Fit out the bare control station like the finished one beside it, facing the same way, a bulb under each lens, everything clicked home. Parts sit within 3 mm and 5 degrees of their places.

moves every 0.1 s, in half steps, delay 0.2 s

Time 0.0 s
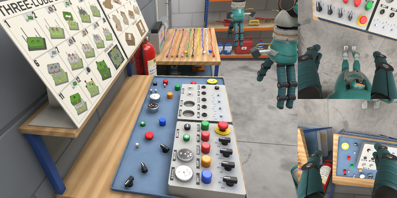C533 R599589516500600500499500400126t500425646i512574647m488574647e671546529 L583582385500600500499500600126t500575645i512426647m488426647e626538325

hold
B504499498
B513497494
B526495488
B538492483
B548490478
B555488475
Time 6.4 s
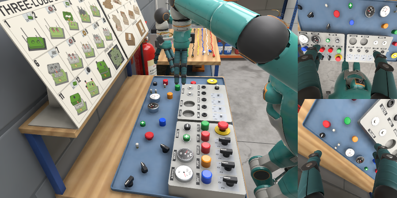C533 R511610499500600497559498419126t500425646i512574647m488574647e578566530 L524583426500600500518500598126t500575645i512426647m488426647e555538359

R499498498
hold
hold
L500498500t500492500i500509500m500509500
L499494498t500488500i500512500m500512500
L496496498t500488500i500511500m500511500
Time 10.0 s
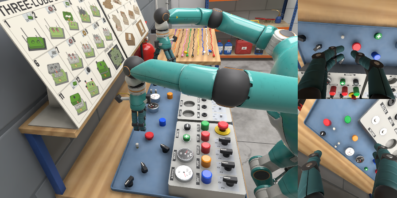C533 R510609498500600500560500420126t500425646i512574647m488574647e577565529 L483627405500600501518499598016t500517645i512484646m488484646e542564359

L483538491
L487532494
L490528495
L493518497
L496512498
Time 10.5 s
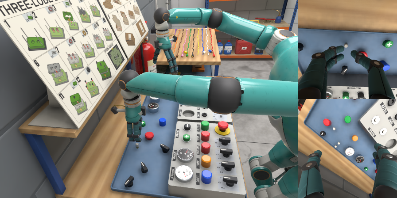C533 R510609498500600500560500420126t500425646i512574647m488574647e577565529 L478637403500600500519500598016t500517645i512484646m488484646e540570361

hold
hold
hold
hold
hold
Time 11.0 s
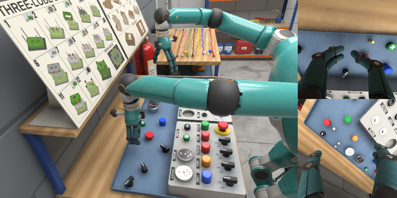C533 R510609498500600500560500420126t500425646i512574647m488574647e577565529 L478639403500600500519500598016t500517645i512484646m488484646e540572362

hold
L500500516501494502500
L498500536503488505500
L495500561503478510500
L493500579504472514500
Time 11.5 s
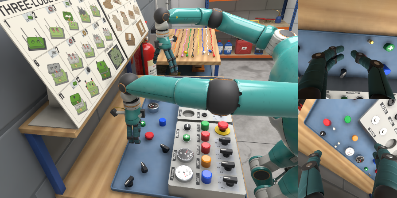C533 R510609498500600500560500420126t500425646i512574647m488574647e577565529 L478639405499600501516500599016t500517645i512484646m488484646e540572362

L494500569504476511500
L497500546504484507500
L498500520
L499500505
L500500500500500500500
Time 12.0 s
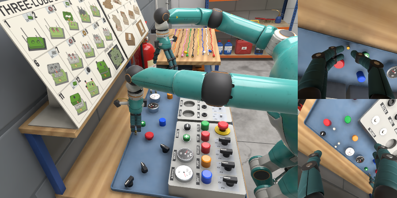C533 R510609498500600500560500420126t500425646i512574647m488574647e577565529 L476639421490599503497497600016t500517645i512484646m488484646e539572371

hold
L500502500
L500512500
L500524500
L500528500
L500524500t500496500i500504500m500504500
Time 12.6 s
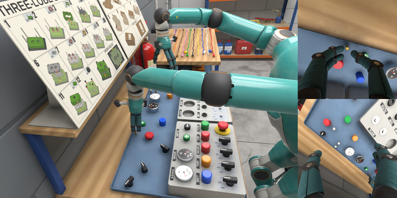C533 R510609498500600500560500420126t500425646i512574647m488574647e577565529 L476640421490599503497497600016t500517645i512484646m488484646e539573372

L500516500t500495500i500505500m500505500
L500508500t500495500
Lt500495500i500505500m500505500
Lt500495500i500505500m500505500
Lt500495500i500505500m500505500
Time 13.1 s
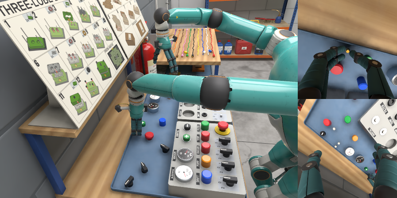C533 R510609498500600500560500420126t500425646i512574647m488574647e577565529 L476646421490599503497497600008t500513645i512488647m488488647e539575372

L500502500t500500499i500500499m500505500
Lt500497499i500503499m500501500
Lt500496498i500504498m500501499
hold
hold
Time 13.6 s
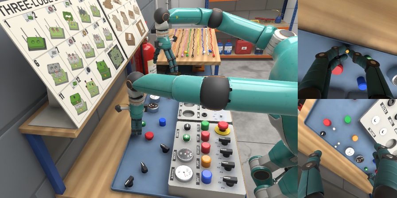C533 R510609498500600500560500420126t500425646i512574647m488574647e577565529 L476646421490599503497497600001t500510646i512490647m488494647e539576372

L507480480503506505500
L514462454509512511500
Re500500500 L521468422515520517500e525456371
L527490405518526522500e540470353
L526512415517524520500
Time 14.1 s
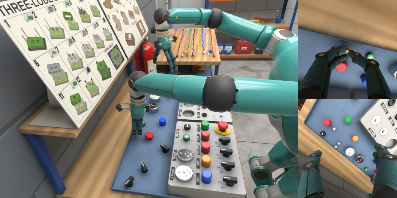C533 R510609498500600500560500420126t500425646i512574647m488574647e577565529 L477642417486599506501494600000t500509645i512490647m488494646e540571362

L521530441511518514500
L512526469506510506500
hold
L500500500500500500500
hold
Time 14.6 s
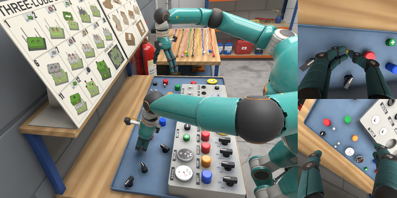C533 R510609498500600500560500420126t500425646i512574647m488574647e577565529 L482644398473594522521484596000t500509645i512490647m488494646e548569334

hold
L497504499
L497508499
L499508498t500498499
L499506498
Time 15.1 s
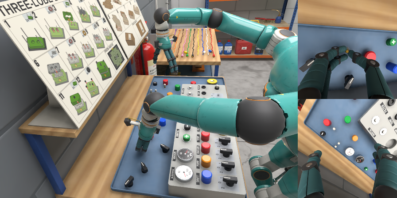C533 R510609498500600500560500420126t500425646i512574647m488574647e577565529 L482645398473594522521484596000t500509645i512490647m488494646e548569334

L503504498497500499500
L505502497495500496500
L504500495492500491500
L504500495490500487500
L507502496489500486500
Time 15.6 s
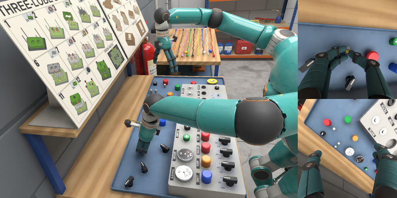C533 R510609498500600500560500420126t500425646i512574647m488574647e577565529 L483646397474595520521485597000t500510645i512490647m488494646e548570335

L509504495489500486500
L507504496488500484500
L506504494485500483500
L504504495486500485500
L502506496489500486500
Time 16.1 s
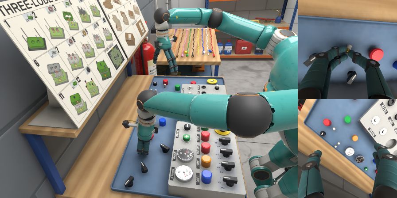C533 R510609498500600500560500420126t500425646i512574647m488574647e577565529 L485647396488599510519492598000t500510645i512490647m488494646e545570341

L503504498491500489500
L502502499494500494500
hold
hold
Lt500499499i500502499
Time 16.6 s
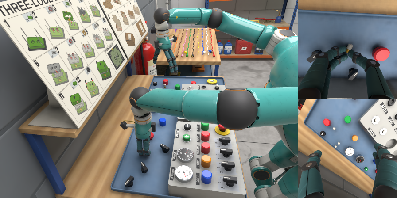C533 R510609498500600500560500420126t500425646i512574647m488574647e577565529 L486648395499600501519500598000t500510645i512490647m488494646e542571348

L500502500t500499500i500501500
Lt500501500i500499500m500499500
Lt500503500i500497500m500497500
Lt500504500i500496500m500495500
Lt500507500i500493500m500492500
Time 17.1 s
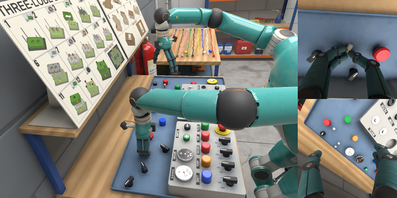C533 R510609498500600500560500420126t500425646i512574647m488574647e577565529 L486648395499600500519500598001t500510645i512490647m488494646e542572348

Lt500507500i500493500m500491501
Lt500506500i500495500m500492501
hold
Lt500501500
hold
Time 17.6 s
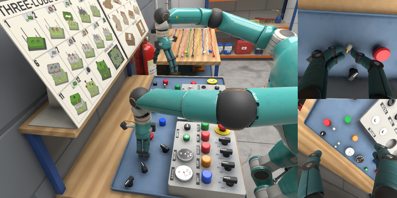C533 R510609498500600500560500420126t500425646i512574647m488574647e577565529 L486648395499600500519500598017t500518645i512482647m488485646e542572348

hold
L500498500
L500494500
L500488500
L500482500
L500482500499506498500
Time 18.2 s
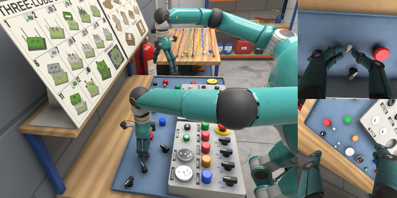C533 R510609498500600500560500420126t500425646i512574647m488574647e577565529 L486647395499600500519500598020t500519645i512482647m488482647e542571348

L497488502499518498500
L492492507500536500500
L489492509500562500500
L486492511500582500500e494504517
L485496514500588500500
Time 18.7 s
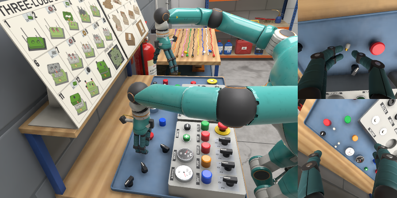C533 R510609498500600500560500420126t500425646i512574647m488574647e577565529 L485643396499600500539500592020t500519645i512482647m488482647e542571349

L485496514500580500500
L489500509500558500500
L493500504500534500500
L498500501498516501500
L500500500
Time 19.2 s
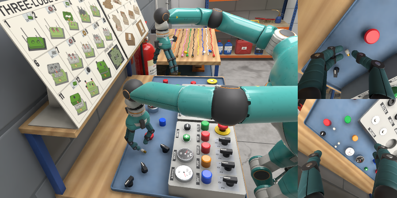C533 R510609498500600500560500420126t500425646i512574647m488574647e577565529 L481642399500600501588500547020t500519645i512482647m488482647e541573353

hold
hold
L501512497502496499500
L500524496502492499500
L501526497
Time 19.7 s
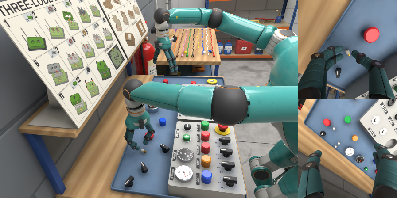C533 R510609498500600500560500420126t500425646i512574647m488574647e577565529 L481643399499600500590501544020t500519645i512482647m488482647e541573354

L500520500500498500500t500496500i500505500m500504500
L500514500t500495500m500505500
L500508500i500505500m500505500
Lt500495500i500506500m500505500
L500502500t500495500i500506500m500505500
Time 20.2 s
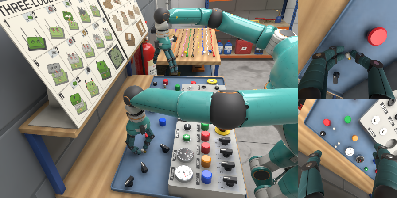C533 R510609498500600500560500420126t500425646i512574647m488574647e577565529 L481648398500600501588500547013t500516645i512485647m488486647e540576353

Lt500495500m500505500
Lt500501500i500506499m500501500
Lt500501500i500506500
Lt500497499i500502499m500503499
Lt500494498i500501499m500504499
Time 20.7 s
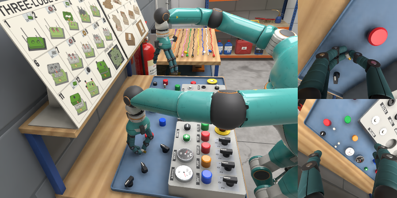C533 R510609498500600500560500420126t500425646i512574647m488574647e577565529 L481648398500600501588500547005t500512646i512492647m488489647e540576353

hold
Lt500496499
L500498500
L499494498t500498499
L499488498m500505498
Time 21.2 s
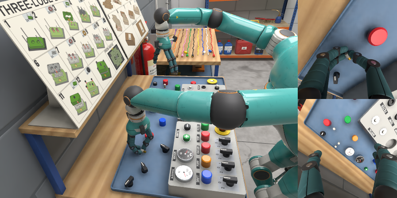C533 R510609498500600500560500420126t500425646i512574647m488574647e577565529 L481648398500600501588500547002t500510645i512494646m488488647e540576353

L500482500
hold
L500496500
hold
hold
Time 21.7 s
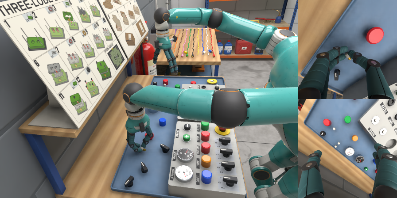C533 R510609498500600500560500420126t500425646i512574647m488574647e577565529 L481645398500600501588500547002t500511645i512494646m488489647e540575353

L499498503497492507500
L499498503494484513500
L500496504487474522500
Re500502500 L501494506485464530500e507464503
L501492509486460534500
L501492509487458536500
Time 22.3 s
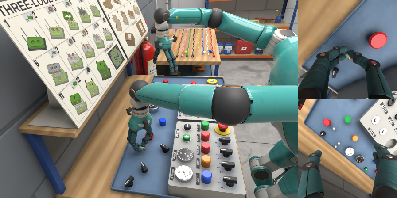C533 R510609498500600500560500420126t500425646i512574647m488574647e577565529 L481644398488599493579514560002t500511645i512494646m488489647e541572352

L498490513488458538500
L498494515489458539500
L496496516491460543500
L496498516492462545500
L496500516493462544500
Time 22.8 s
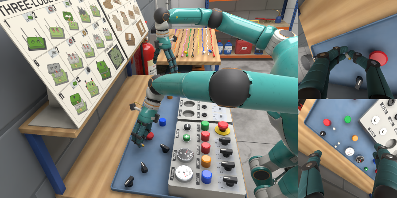C533 R510609498500600500560500420126t500425646i512574647m488574647e577565529 L480642401460587471540545580002t500511645i512494646m488489647e542564359

L495504515494464545500
L496506512495466547500
L497508511495466547500
L498508508498468548500
L498508508498472548500
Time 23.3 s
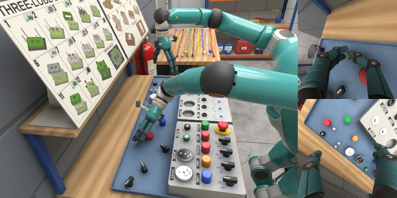C533 R510609498500600500560500420126t500425646i512574647m488574647e577565529 L478642405441563450489555583002t500511645i512494646m488489647e541567374

L499508505499480538500
L500506504498488524500
L500502500498494513500
hold
hold
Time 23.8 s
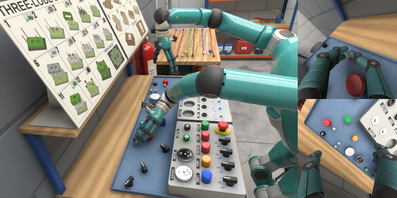C533 R510609498500600500560500420126t500425646i512574647m488574647e577565529 L478644406434541437456547576002t500511645i512494646m488489647e540576387

hold
L500506500
L500512500
L500512500t500498500m500505498
L500510500
L503506501
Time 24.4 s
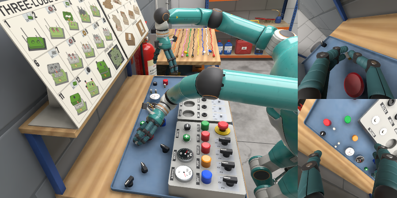C533 R510609498500600500560500420126t500425646i512574647m488574647e577565529 L478645406434540437455546576002t500511645i512494646m488489647e540577387

L505502504
L506502506
L505502504
L503502505
L503500505
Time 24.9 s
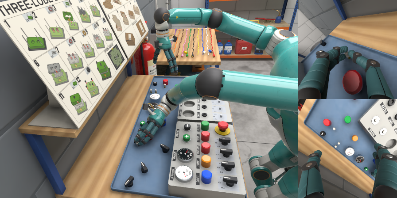C533 R510609498500600500560500420126t500425646i512574647m488574647e577565529 L479646406434540437455546576002t500511646i512494646m488489647e540578388

hold
L500500500
hold
hold
R501500502t500508500i500492500m500492500 Lt500499499m500502499
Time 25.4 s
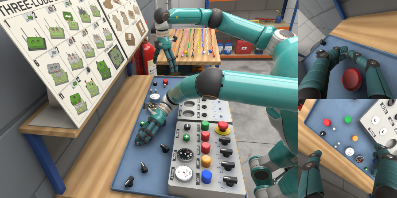C533 R510609498500600500560500420126t500425646i512574647m488574647e577565529 L479646407434540437455546576002t500511646i512494646m488490647e541578389

R506500506t500512500i500488500m500488500 Lt500501500m500500501
R513500511500498500500t500511500i500489500m500489500 Lt500502500i500498500m500497500
R518500515t500509499i500490499m500490499 Lt500504500i500497500m500496500
R523500519t500507500i500489500m500489500 L500496500t500508500i500490500m500492499
R527500526t500506500i500489500m500489500 L500490500i500491501m500493500
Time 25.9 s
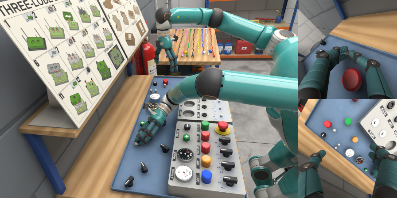C533 R512609500500600500561500420108t500437646i512562647m488562647e578565530 L479646407434541437455546576003t500511646i512493646m488490647e541578389

R532500530500498500500t500506500i500488500m500488500 L500480500i500492501
R536500530t500507500i500489500m500489500e535492535 L500476500502500499500
R537500531500496500500t500507500i500489500m500489500 L500482500503502493500
R537500531t500508500i500488500m500488500 L499490498507504489500
R537502531501496497500t500508500i500488500m500488500 L501496497514508480500
